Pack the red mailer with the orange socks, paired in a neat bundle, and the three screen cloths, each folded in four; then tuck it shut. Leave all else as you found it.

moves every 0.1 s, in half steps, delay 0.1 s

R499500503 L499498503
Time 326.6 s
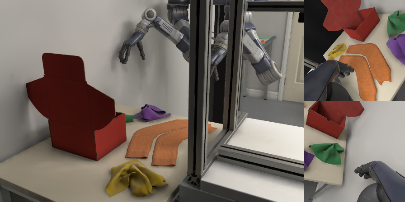C520 R476582632500600500422500438096t515488623i521606624m504606625r487607622l472604602e553578650 L556590556500600500578500562096t515512623i521394624m504394625r487393622l472396602e631592588

L489496522500506500500
L475496549500512500500
L462494567500518500500
R500498504 L461494573500520500500
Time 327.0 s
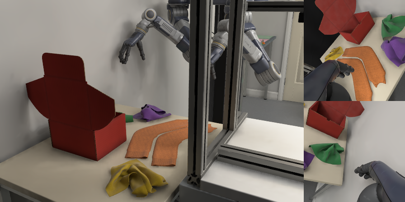C520 R476582632500600500422500438096t515488623i521606624m504606625r487607622l472604602e553578650 L552589562500600500582500557096t515512623i521394624m504394625r487393622l472396602e629592587

L460494571500518500500e474494478
L460494571500518500500e471492473
L461494570500520500500e464492472
L461494570500520500500e457492472
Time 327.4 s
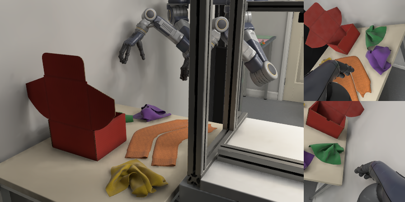C520 R476582632500600500422500438096t515488623i521606624m504606625r487607622l472604602e553578650 L543588578500600500589500545096t515512623i521394624m504394625r487393622l472396602e623591582

L461494573500518500500e451490470
L461494573501518502500e446488473
L460494571501520502500
L461494570500520500500
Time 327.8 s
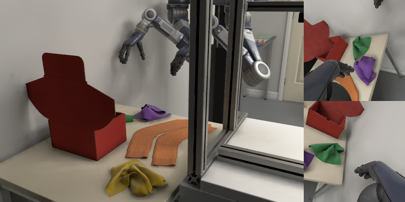C520 R476582632500600500422500438096t515488623i521606624m504606625r487607622l472604602e553578650 L535587593500600500595500531096t515512623i521394624m504394625r487393622l472396602e612589576

L472494552500514500500
L487496526
hold
hold
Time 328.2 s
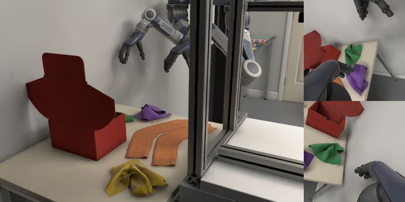C520 R476582632500600500422500438096t515488623i521606624m504606625r487607622l472604602e553578650 L529586601500600500597500523096t515512623i521394624m504394625r487393622l472396602e602586572

hold
R501500502
hold
hold
L500498504
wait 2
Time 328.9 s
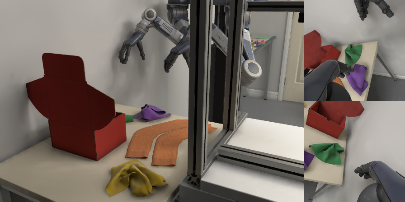C520 R476582632500600500422500438096t515488623i521606624m504606625r487607622l472604602e553578650 L530586601500600500597500523096t515512623i521394624m504394625r487393622l472396602e602587572

hold
B503501504
B512504513
B524508526
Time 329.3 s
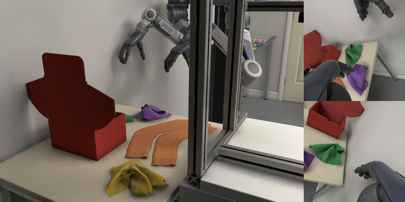C520 R476581631500600500422500437096t515488623i521606624m504606625r487607622l472604602e553578650 L530586600500600500597500524096t515512623i521394624m504394625r487393622l472396602e602586572

B535512538
B543515548
B549517554
L502500499 B552519557
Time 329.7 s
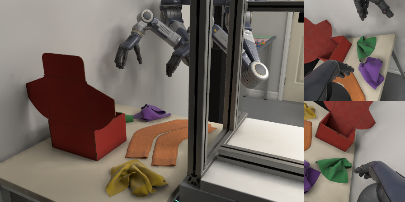C520 R474582603500600500431500428096t515488623i521606624m504606625r487607622l472604602e549578634 L531586579500600500593500536096t515512623i521394624m504394625r487393622l472396602e606586562

B551519558
B548518555
B543515548
B535512539
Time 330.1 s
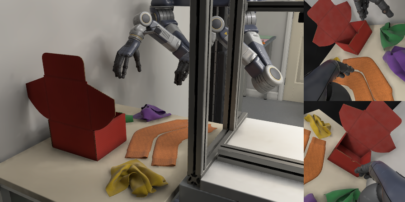C520 R477582564500600500444500417096t515488623i521606624m504606625r487607622l472604602e546578608 L537586551500600500586500551096t515512623i521394624m504394625r487393622l472396602e614587547

B525509528
B514505515
hold
hold
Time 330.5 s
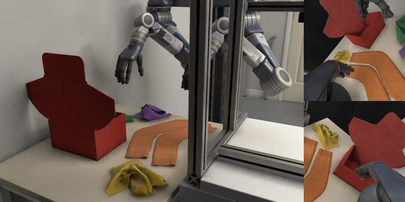C520 R481582548500600501450500413096t515488623i521606624m504606625r487607622l472604602e546578594 L542587539500600500582500557096t515512623i521394624m504394625r487393622l472396602e619587540

hold
hold
hold
hold
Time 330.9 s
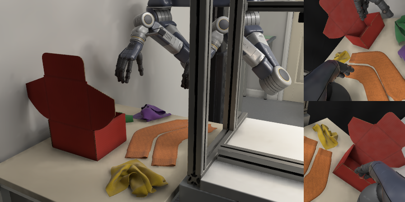C520 R480582549500600500450500414096t515488623i521606624m504606625r487607622l472604602e546578594 L541586540500600500582500557096t515512623i521394624m504394625r487393622l472396602e619586540

hold
hold
hold
R499496498
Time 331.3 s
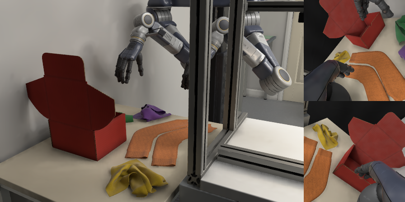C520 R480582549500600500450500414096t515488623i521606624m504606625r487607622l472604602e546578594 L542586540500600500582500557096t515512623i521394624m504394625r487393622l472396602e620587540

R497490486497498502500e493502495
R498480471491496505500e484504493
R497470458487494505500e475506489
R499462445485492506500e468506484
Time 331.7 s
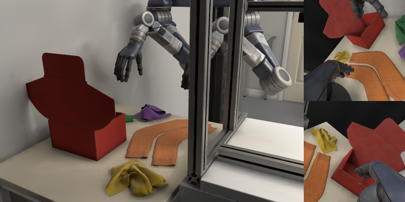C520 R480579544498600496452496413096t515488623i521606624m504606625r487607622l472604602e544579593 L541586540500600500582500557096t515512623i521394624m504394625r487393622l472396602e620587540

R502454435483490507500e460506481
R505450428482486508500e452508481
R510452423480484509500e447510484
R516456422483484510500e444512486
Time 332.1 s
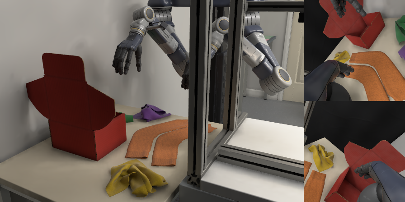C520 R481569528493598484460482410096t515488623i521606624m504606625r487607622l472604602e536580589 L541586540500600500582500557096t515512623i521394624m504394625r487393622l472396602e620586540

R523464423486484508500e438510487
R528478427490482506500e431510488
R530494430496482505500e427512493
R529514438501482502500e427510497
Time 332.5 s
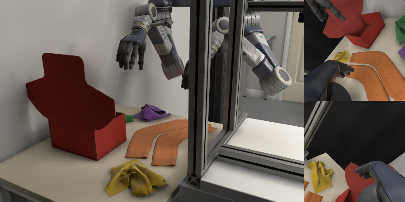C520 R486562511490596475473473408096t515488623i521606624m504606625r487607622l472604602e523582586 L542586540500600500582500557096t515512623i521394624m504394625r487393622l472396602e619587540

R526532449504484500500e429510504
R520548459508488498500e430510507
R515562469511490496500e434508510
R506572478515494494500e439506514
